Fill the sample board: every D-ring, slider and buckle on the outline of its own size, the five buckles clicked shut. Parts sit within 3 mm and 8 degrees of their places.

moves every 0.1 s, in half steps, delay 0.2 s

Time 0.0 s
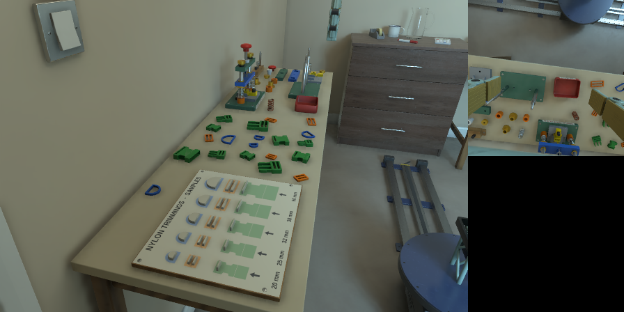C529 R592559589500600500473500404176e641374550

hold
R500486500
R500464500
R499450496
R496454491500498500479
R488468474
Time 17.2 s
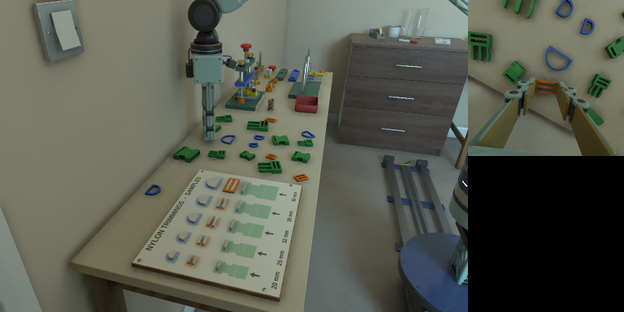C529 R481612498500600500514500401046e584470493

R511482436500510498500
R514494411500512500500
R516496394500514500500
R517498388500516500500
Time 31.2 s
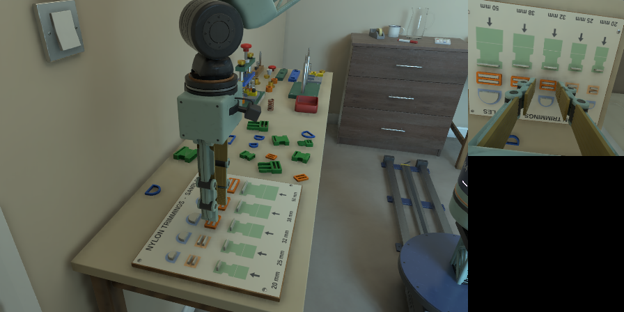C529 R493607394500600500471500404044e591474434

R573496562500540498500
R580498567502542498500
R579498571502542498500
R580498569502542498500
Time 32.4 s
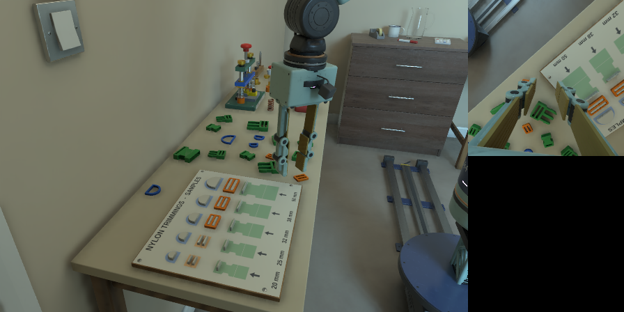C529 R539607434498600499410498457044e618437457

R520512518
R508506509
hold
R500500500502500498500
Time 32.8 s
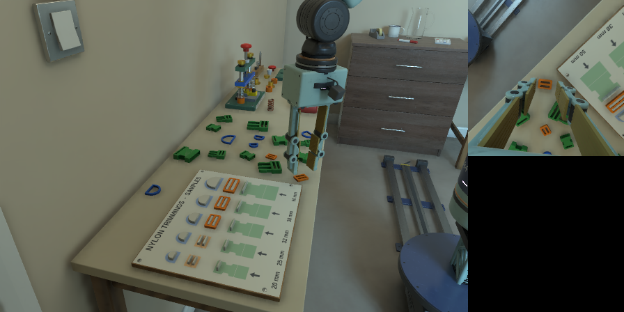C529 R545610440499600499408499461044e620435460

hold
R500502500
R498514500
R498526498
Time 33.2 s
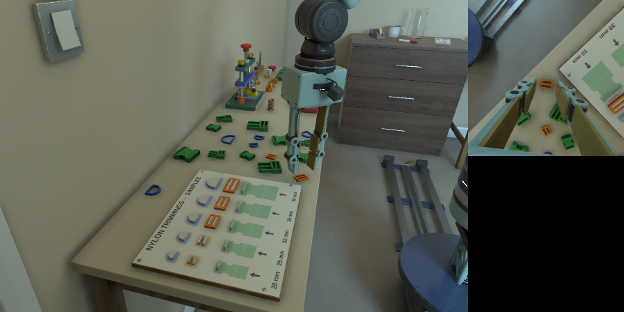C529 R545610440500600500408500461044e619435460

R500530498
R502524500
R500516500
R498510500
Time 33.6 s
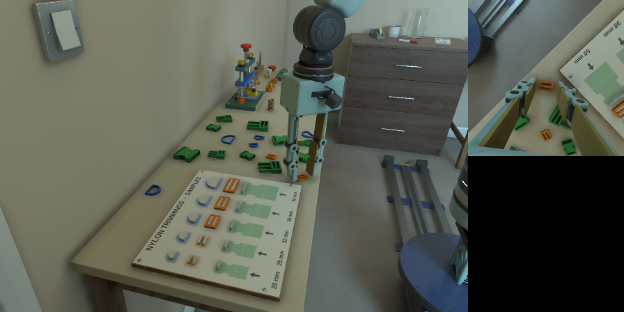C529 R545615440500600500408500461044e616438459

hold
hold
R502500500500500500485
hold
R500500500
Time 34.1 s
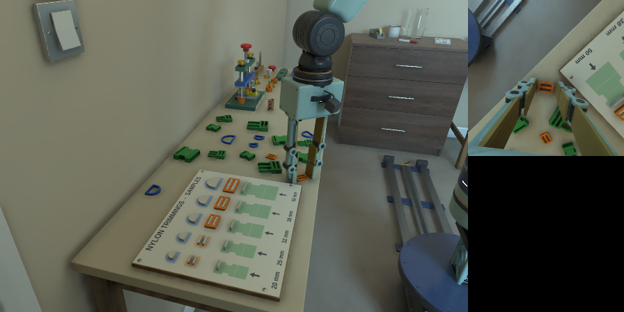C529 R545617440500600500408500461044e615439459

hold
hold
R500500500500500500493
R500500500500500500504
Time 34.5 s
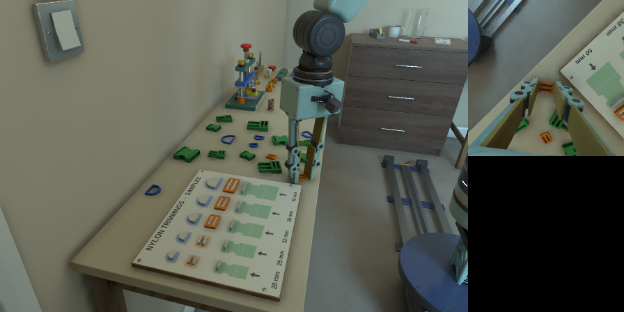C529 R545617440500600500408500461033e615439459

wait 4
R500478500
R500458500
R497450497500498500500
R489462488500494500500
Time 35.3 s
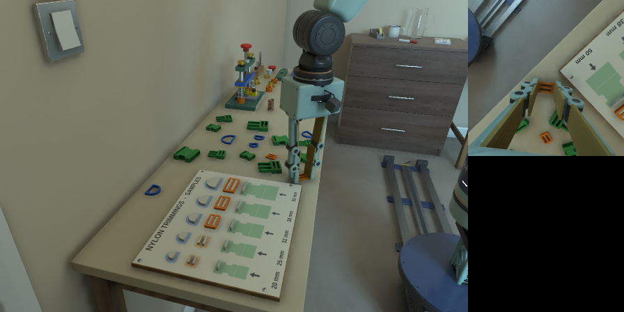C529 R545615440500600500408500461033e616438459

R473472471502488500500
R458482456502480500500
R442496439500472498500
R431500427498466500500
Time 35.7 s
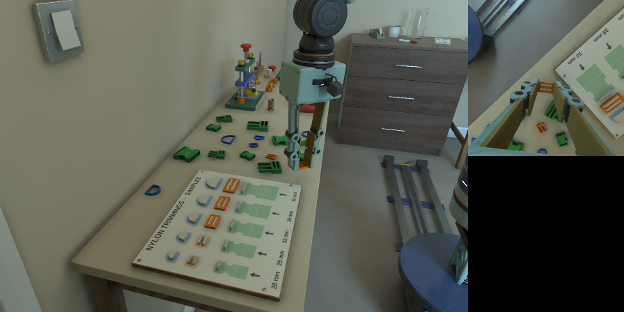C529 R543606437499600500410499457033e620435459

R426502422498464502500
R426502422498464502500
R425502420497464505500
R424502420497464503500
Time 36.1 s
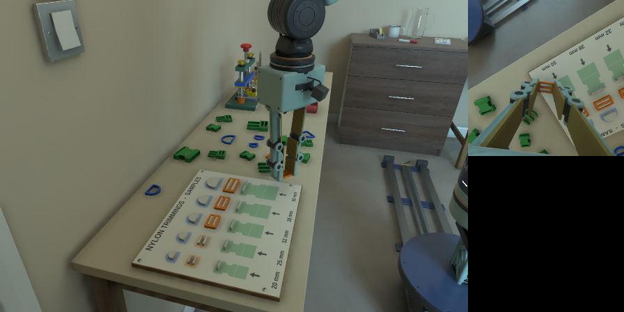C529 R529605423502600501422502438033e612443450

R425500420497464505500
R424502422497464503500
R426502422497464505500
R425504420497464505500
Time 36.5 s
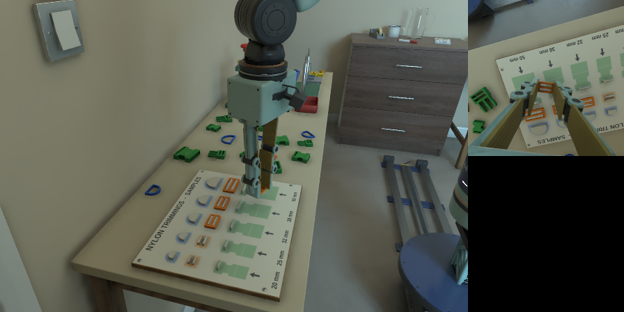C529 R514605406502600501441502419033e604455441

R428508421497468505500
R429512427497472503500
R439516437497480503500
R450518449497488505500
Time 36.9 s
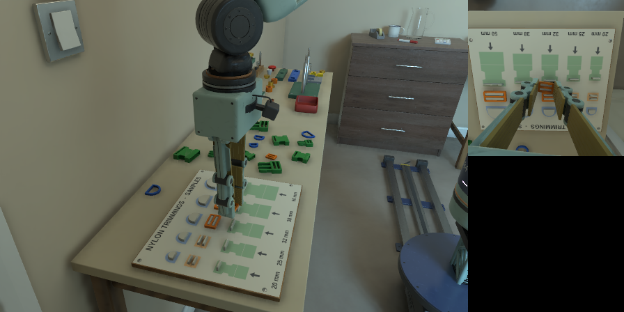C529 R499605390502600501464502407033e595471432

R466516464
R479512480
R492506491498500502500
hold
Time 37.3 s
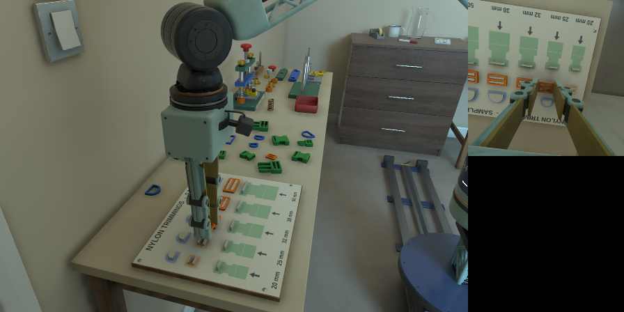C529 R488609378501600501473501404033e588486425

R500500500
hold
hold
hold
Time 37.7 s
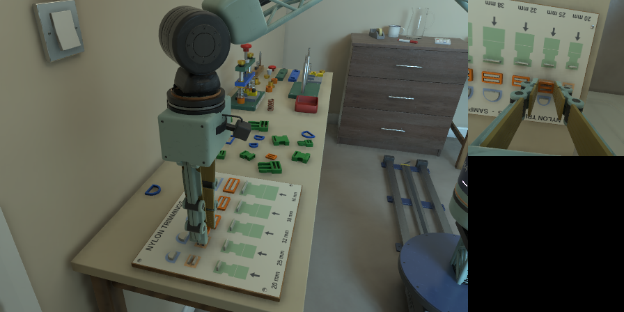C529 R487609377500600500473500404033e588486425

R500508500
R500518500
R500522498
R500516498
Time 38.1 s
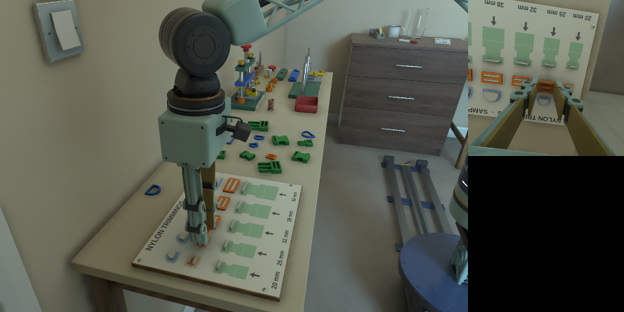C529 R487610377500600500473500404033e588487425

R500512500
R500510500
hold
R500502500500500500510
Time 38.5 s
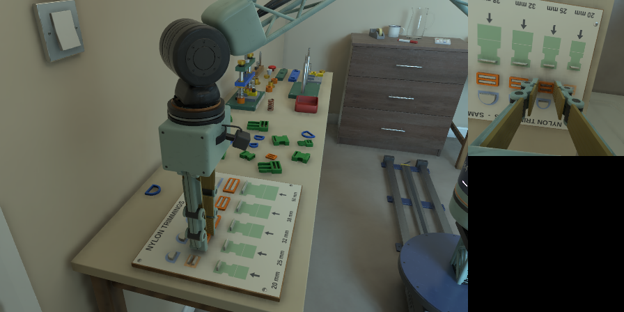C529 R487614377500600500473500404033e587489424

R500502500500500500507
hold
hold
hold
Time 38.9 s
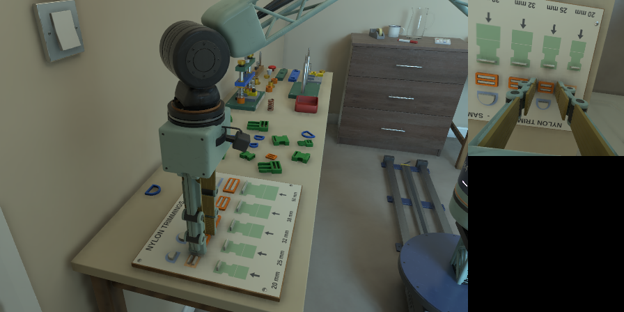C529 R487614377500600500473500404043e587489424

hold
R500484500
R500468502
R504460507500498500500
R507468515500494500500
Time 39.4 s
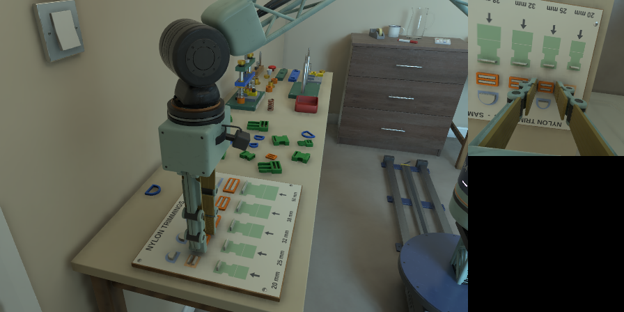C529 R487613377500600500473500404040e587488425

R516478535500484500500
R524484556500474500500
R536490580500466500500
R543496593500460498500
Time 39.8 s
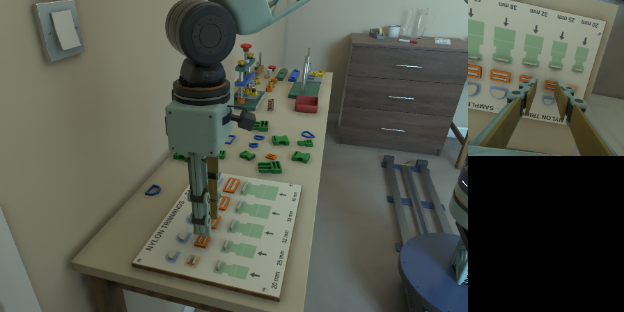C529 R489607382500600500482500402040e590482427

R548498600502456498500
R546498601502456498500
R546498599502456498500
R547500602502456498500
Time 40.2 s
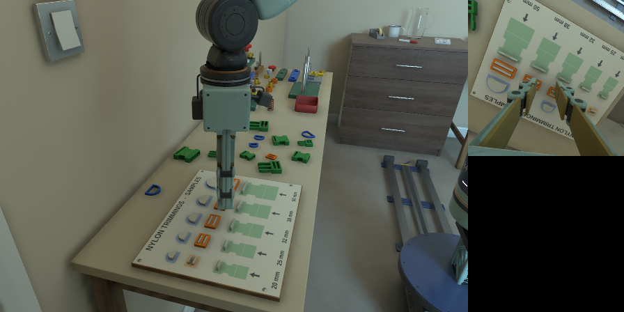C529 R498606402499600499511499401040e595467438

R546500601503456497500
R546498601503456497500
R544498601503456497500
R546498601503456497500
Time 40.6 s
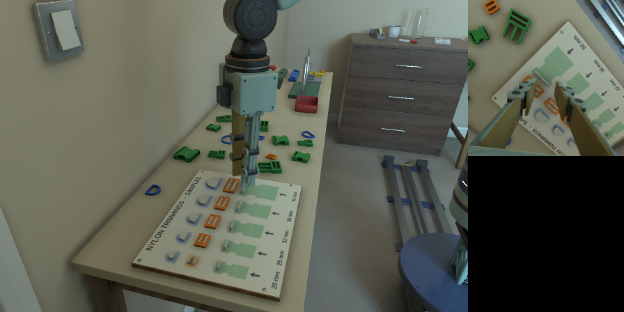C529 R508606423499600499543499410040e601455450

R546500601503456497500
R546502601503458497500
R544504599502462498500
R543508593502466498500
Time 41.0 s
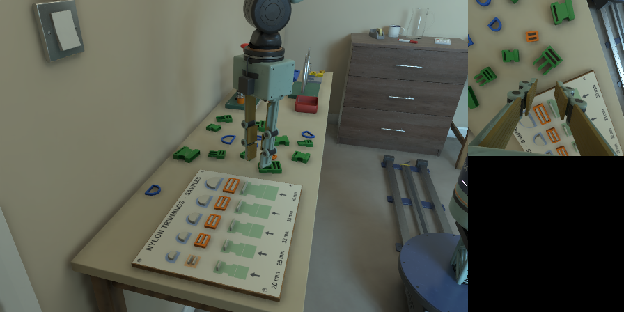C529 R518606445499600499570500428040e606446462

R536514580503476497500
R530518563503486497500
R519518543
R512510526
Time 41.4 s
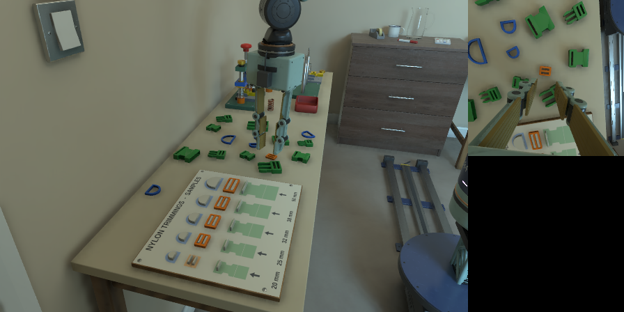C529 R526608463499600499584500445040e610441473

R504506509
hold
hold
hold
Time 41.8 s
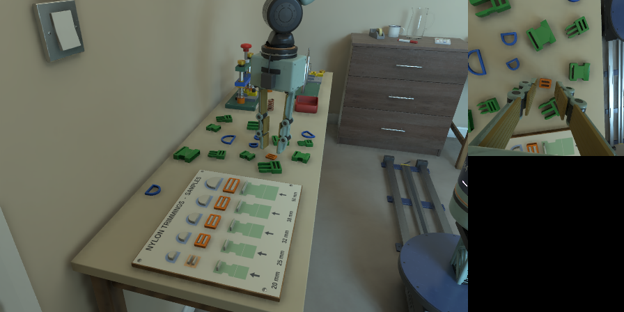C529 R529610468500600499584500446040e610440476

R498512500
R498526500
R498532500
R500526500
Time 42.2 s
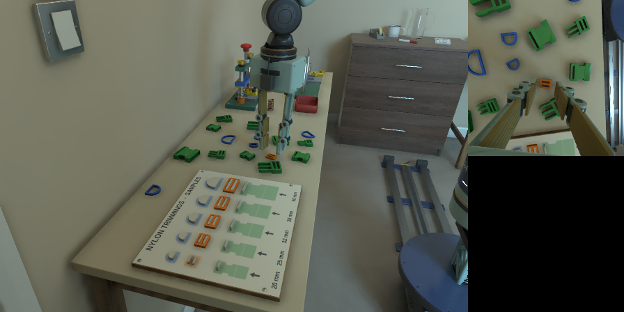C529 R528612468500600500584500446040e609441476

R500516500
R500510500
hold
hold
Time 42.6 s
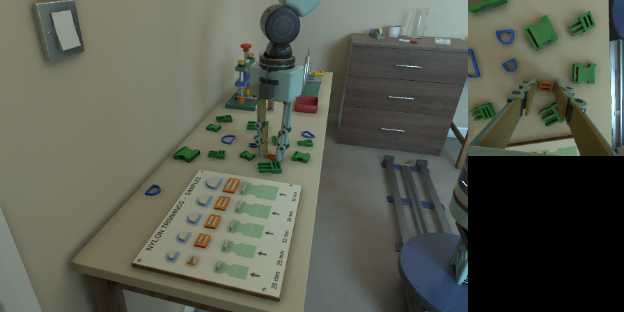C529 R528617468501600500584499446040e606444476

hold
R500500500500500500483
hold
hold
hold
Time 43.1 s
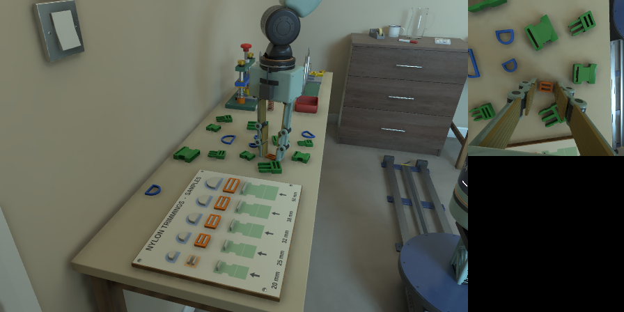C529 R528617468500600500584500446038e606444476

hold
hold
R500500500500500500493
R500500500500500500504
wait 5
R500478500
R500458498
R498450492500502500500
